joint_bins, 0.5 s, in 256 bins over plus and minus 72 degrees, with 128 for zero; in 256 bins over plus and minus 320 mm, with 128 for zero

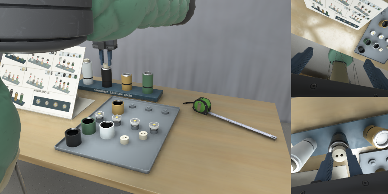R joints 84 17 -97 65 88 -79 56, 964 -22 148, 0 0 -100, -13 -99 0, 29. L joints 108 50 -88 122 -73 97 -107, 619 175 482, 0 0 -100, 0 -100 0, 110. Torso joints 813. Camera -150 -400 511, 89 14 -43, 16 -99 1

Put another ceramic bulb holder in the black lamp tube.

127 128 128 127 127 129 128 41 128 128 128 128 128 128 128 255 128
